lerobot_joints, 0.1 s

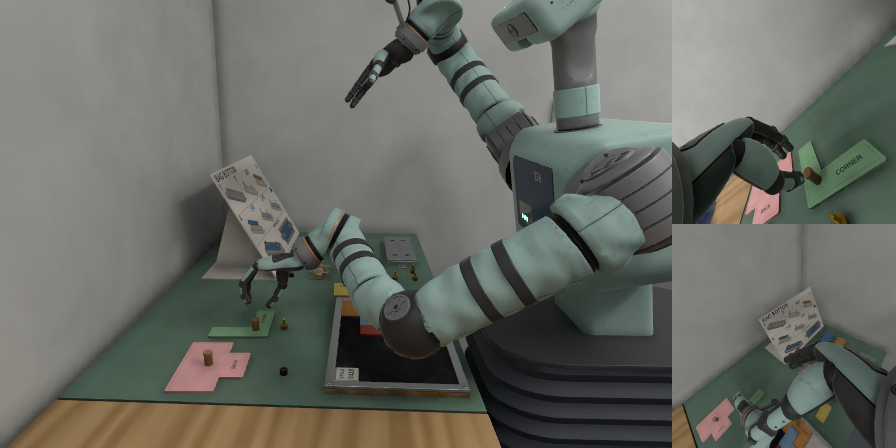R joints 152 75 -87 124 -114 115 -53, 405 -130 451, 52 50 -70, 39 -86 -33, 81, tips 13 -10 103, 18 89 104, 3 90 105. L joints 63 7 -51 83 27 -111 109, 592 -40 66, 34 7 -94, -92 -18 -35, 27, tips 13 -20 104, 21 -59 106, 5 -59 106. Torso joints 204. Base. Camera 396 784 433, 6 -97 -25, -100 -6 0
{"right_j1.pos": 151.8, "right_j2.pos": 75.3, "right_j3.pos": -86.6, "right_j4.pos": 124.2, "right_j5.pos": -114.0, "right_j6.pos": 114.8, "right_j7.pos": -53.3, "right_grip.pos": 100, "right_thumb_x.pos": 12.6, "right_thumb_y.pos": -10.4, "right_thumb_z.pos": 103.3, "right_index_x.pos": 17.8, "right_index_y.pos": 89.0, "right_index_z.pos": 104.3, "right_middle_x.pos": 3.4, "right_middle_y.pos": 89.6, "right_middle_z.pos": 105.3, "left_j1.pos": 63.3, "left_j2.pos": 7.5, "left_j3.pos": -50.8, "left_j4.pos": 83.0, "left_j5.pos": 27.1, "left_j6.pos": -111.4, "left_j7.pos": 109.3, "left_grip.pos": 33, "left_thumb_x.pos": 12.6, "left_thumb_y.pos": -19.6, "left_thumb_z.pos": 104.5, "left_index_x.pos": 20.6, "left_index_y.pos": -59.3, "left_index_z.pos": 105.6, "left_middle_x.pos": 5.4, "left_middle_y.pos": -59.2, "left_middle_z.pos": 105.6, "t1.pos": 203.7, "forward.pos": 0.0, "left.pos": 0.0, "turn_left.pos": 0.0}

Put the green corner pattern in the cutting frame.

{"right_j1.pos": 151.8, "right_j2.pos": 75.3, "right_j3.pos": -86.6, "right_j4.pos": 124.2, "right_j5.pos": -114.0, "right_j6.pos": 114.8, "right_j7.pos": -53.3, "right_grip.pos": 100, "right_thumb_x.pos": 12.6, "right_thumb_y.pos": -10.3, "right_thumb_z.pos": 103.3, "right_index_x.pos": 17.8, "right_index_y.pos": 89.0, "right_index_z.pos": 104.3, "right_middle_x.pos": 3.4, "right_middle_y.pos": 89.6, "right_middle_z.pos": 105.3, "left_j1.pos": 63.0, "left_j2.pos": 7.7, "left_j3.pos": -52.1, "left_j4.pos": 81.3, "left_j5.pos": 26.0, "left_j6.pos": -108.8, "left_j7.pos": 109.3, "left_grip.pos": 34, "left_thumb_x.pos": 12.7, "left_thumb_y.pos": -19.0, "left_thumb_z.pos": 104.5, "left_index_x.pos": 20.6, "left_index_y.pos": -59.4, "left_index_z.pos": 105.6, "left_middle_x.pos": 5.4, "left_middle_y.pos": -58.9, "left_middle_z.pos": 105.1, "t1.pos": 203.7, "forward.pos": 0.0, "left.pos": 0.1, "turn_left.pos": 0.0}
